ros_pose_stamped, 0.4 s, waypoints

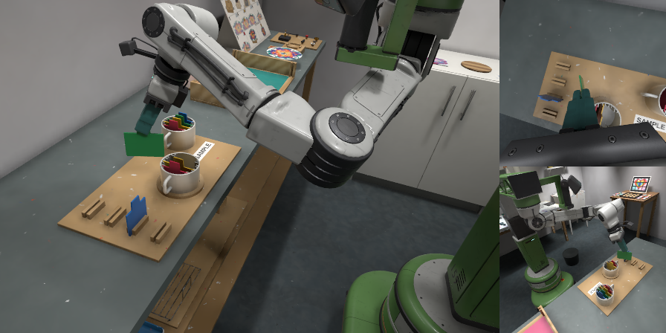R 813 251 188, 41 17 -90, 37 -93 -1, 2. Camera 447 833 579, 18 -79 -58, -96 -28 9
pose: {position: {x: 0.8126, y: 0.2507, z: 0.1882}, orientation: {x: -0.957, y: -0.181, z: -0.223, w: 0.045}}
gripper: {position: 0.0019}

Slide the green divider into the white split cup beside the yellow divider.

pose: {position: {x: 0.7635, y: 0.1928, z: 0.1763}, orientation: {x: -0.974, y: 0.022, z: -0.224, w: -0.005}}
gripper: {position: 0.0000}
